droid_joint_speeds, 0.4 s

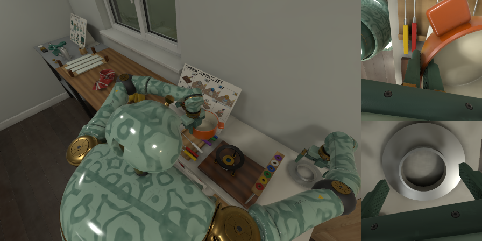R joints 94 50 -98 42 125 -92 32, 582 -533 61, 1 0 -100, -23 -97 0, 110. L joints 112 19 -98 102 -110 101 -65, 449 34 176, -2 0 -100, 90 -43 -2, 7. Torso joints 276. Base. Camera -14 -175 824, 57 34 -75, 47 -88 -4

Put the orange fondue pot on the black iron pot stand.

[0.00, 0.00, 0.00, 0.00, 0.00, 0.00, 0.00, 0.00, 0.02, -0.53, 0.02, -0.26, 0.07, -0.05, -0.41, 1.00, 0.000, 0.000, 0.000, 0.000]
